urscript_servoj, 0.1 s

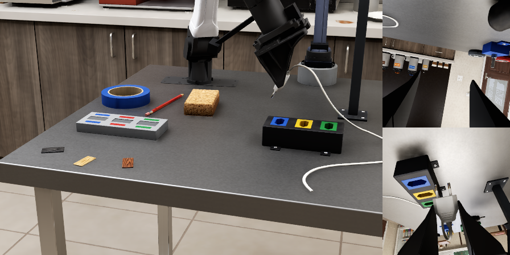R joints 26 20 85 59 62 -55, 403 -78 110, 2 53 -85, -100 7 2, 34. L joints -1 -41 154 4 86 -3, 354 297 115, 89 -5 -45, 6 100 1, 75. Camera 1448 -28 390, -92 -20 -34, -21 98 0
servoj([0.4588, 0.3458, 1.4831, 1.0259, 1.0867, -0.9610]) # right
rq_move(140) # right
servoj([-0.0221, -0.7132, 2.6808, 0.0738, 1.5029, -0.0498]) # left
rq_move(0) # left

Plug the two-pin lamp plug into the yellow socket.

servoj([0.4197, 0.3416, 1.5227, 0.9137, 0.9705, -0.9461]) # right
rq_move(174) # right
